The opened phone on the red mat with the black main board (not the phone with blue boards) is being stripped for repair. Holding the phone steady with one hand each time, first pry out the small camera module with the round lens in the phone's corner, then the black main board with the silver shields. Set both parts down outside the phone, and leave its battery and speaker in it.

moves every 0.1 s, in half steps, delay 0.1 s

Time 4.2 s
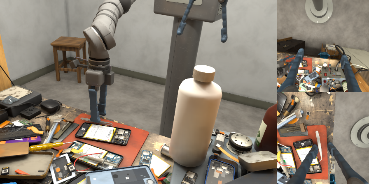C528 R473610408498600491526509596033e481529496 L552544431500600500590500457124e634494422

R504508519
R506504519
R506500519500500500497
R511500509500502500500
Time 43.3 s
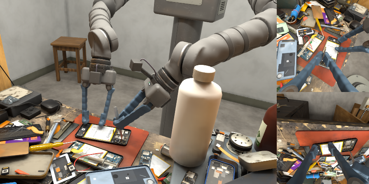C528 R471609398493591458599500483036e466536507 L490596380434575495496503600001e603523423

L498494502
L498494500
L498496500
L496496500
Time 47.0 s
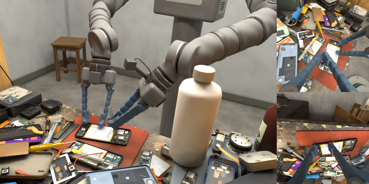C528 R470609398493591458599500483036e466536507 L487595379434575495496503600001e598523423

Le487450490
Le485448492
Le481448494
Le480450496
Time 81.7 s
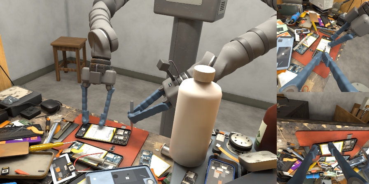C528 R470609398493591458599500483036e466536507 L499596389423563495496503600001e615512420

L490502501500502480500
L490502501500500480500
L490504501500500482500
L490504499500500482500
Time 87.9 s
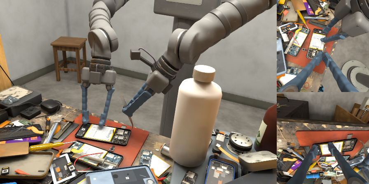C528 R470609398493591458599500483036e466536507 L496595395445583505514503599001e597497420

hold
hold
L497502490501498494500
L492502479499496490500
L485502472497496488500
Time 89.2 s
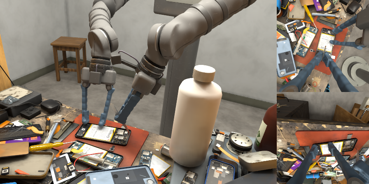C528 R470609398493591458599500483036e466536507 L491596385460592501510503599001e581500424

L497510494
L498508498
L500508498500500502500
L502504500499500506500
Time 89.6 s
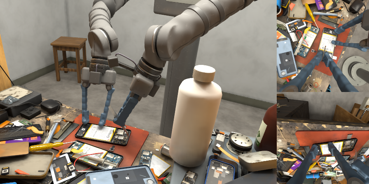C528 R470609398493591458599500483036e466536507 L491597384460592501510503599001e580502425

L504500500501500510500
L504498498501500512500
L504498498501500512500
L504498498501500512500
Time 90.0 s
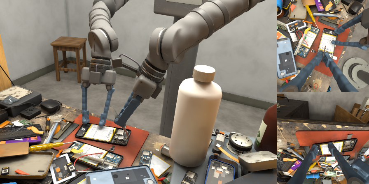C528 R470609398493591458599500483036e466536507 L492597384455589501509504599001e584502423

L504498500503500512500
L504498500503500512500
L504496498503500510500
L502498500501500508500
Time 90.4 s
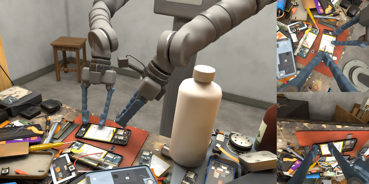C528 R470609398493591458599500483036e466536507 L492597384450586502509503600001e589504422

hold
hold
hold
hold
hold
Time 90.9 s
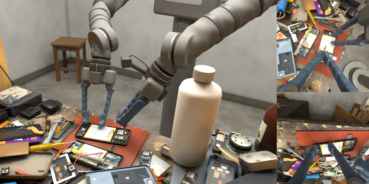C528 R470609398493591458599500483036e466536507 L493597384448585502509503600001e590504422

L498498500
L498496500
L496494500
L496492500
L496492500
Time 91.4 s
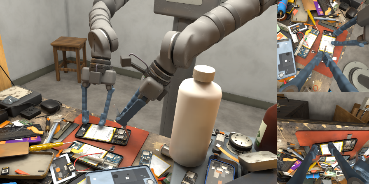C528 R470609398493591458599500483036e466536507 L492596384448586502509503600001e590503422

L496490500
L496490498
L495492495
L495494493
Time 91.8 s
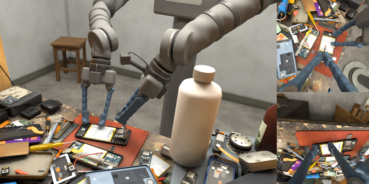C528 R470609398493591458599500483036e466536507 L492594384448586502509503600001e590503422

L495496491
L495498491
L495500491
L495504491
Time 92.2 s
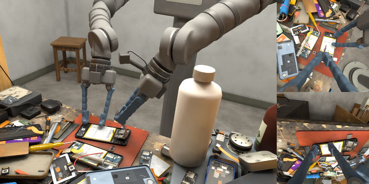C528 R470609398493591458599500483036e466536507 L491594382448586502509503600001e589503422

L497506494
L498508496
L500506498
hold
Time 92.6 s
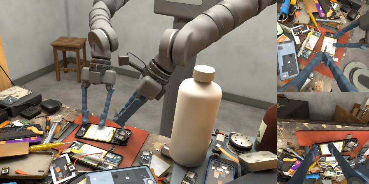C528 R470609398493591458599500483036e466536507 L491595381448586502509503600001e588504422

hold
hold
L500502498
L502504496
L503504494
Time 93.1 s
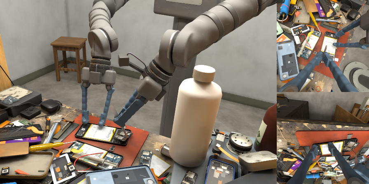C528 R470609398493591458599500483036e466536507 L491595381448585502509503600001e588505422

L505502495
L505498495500500498500
L502492498500500496500
L494490503499500492500
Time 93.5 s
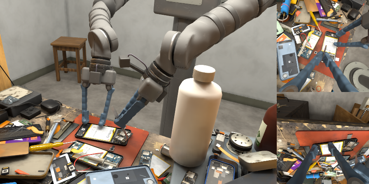C528 R470609398493591458599500483036e466536507 L492595381448586502509503600001e588505422

L485492510499500490500
L476496517497500488500
L469500525498500486500
L465502526498500486500
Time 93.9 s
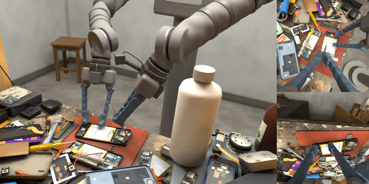C528 R470609398493591458599500483036e466536507 L490594382453588502509503600001e583503424

L464504528499500488500
L467506526499500490500
L471506523499500490500
L478508518499500492500
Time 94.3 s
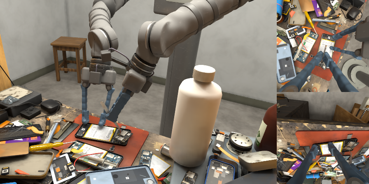C528 R470609398493591458599500483036e466536507 L484594386459591501509503600001e575502427

L480510512499500494500
hold
L494506503
L498502502
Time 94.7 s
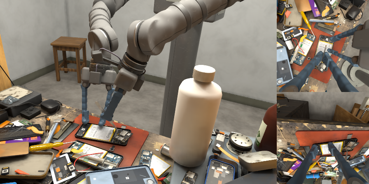C528 R470609398493591458599500483036e466536507 L481596388462592501510503599001e571503429

hold
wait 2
L498502500
L496506500
L496510502
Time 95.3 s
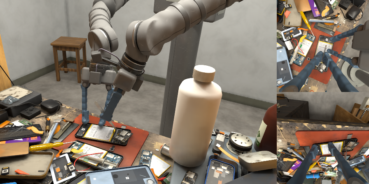C528 R470609398493591458599500483036e466536507 L481596388462592501510503599001e571503429

L500510500
L506508499
L512504497
L516502498
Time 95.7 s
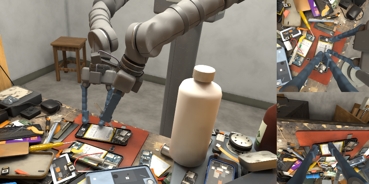C528 R470609398493591458599500483036e466536507 L481597388462592501510503599001e571504429

L517500496e519500490
L517500496e519502490
L515500496
L514500498
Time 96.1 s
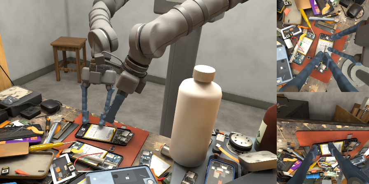C528 R470609398493591458599500483036e466536507 L484597388462592501510503599001e574504427

L512498499
L512498497
L510498497
L510498497
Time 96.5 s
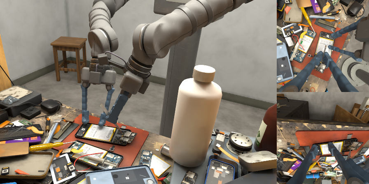C528 R470609398493591458599500483036e466536507 L486597388462592501510503599001e576503426

L510498497
hold
hold
hold
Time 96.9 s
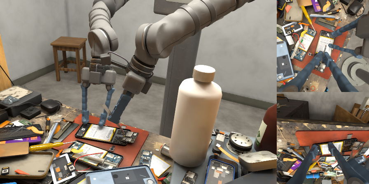C528 R470609398493591458599500483036e466536507 L487597387462592501510503599001e577502426

hold
L504498500
L508498499
L512496499
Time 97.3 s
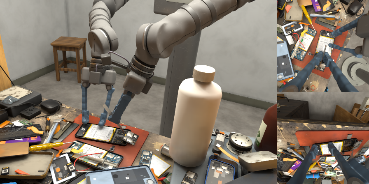C528 R470609398493591458599500483036e466536507 L487597387462592501510503599001e578502426

L512496497
L512498499
L512500499
L512502499
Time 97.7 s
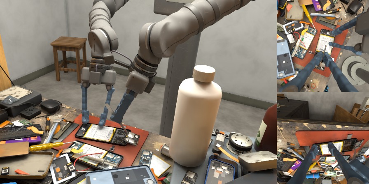C528 R470609398493591458599500483036e466536507 L489596387462592501510503599001e580501425

L512500497
L512500497
L510502499
L508504499
